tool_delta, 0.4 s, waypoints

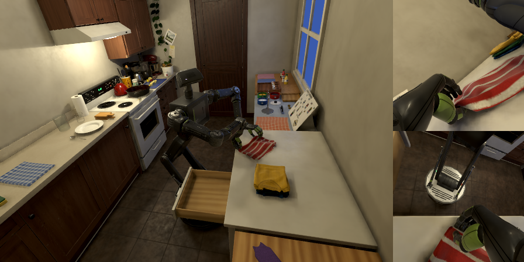R 233 953 1349, 33 87 -37, -60 49 63, 8, tips 16 40 120, 21 61 123, 4 65 124, -13 67 122, -27 69 109. L 403 943 1467, 45 72 -52, -48 69 54, 26, tips 15 -27 124, 21 -68 125, 4 -69 125, -13 -67 122, -28 -69 110. Base. Camera 1795, -6 49 87, 99 11 0

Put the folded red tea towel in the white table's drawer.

R500499503500500500503t499500501i500500500m500498500r500495500l500495500 L501502498500500500492t500496500i500504499m500504499r500503500l500503500
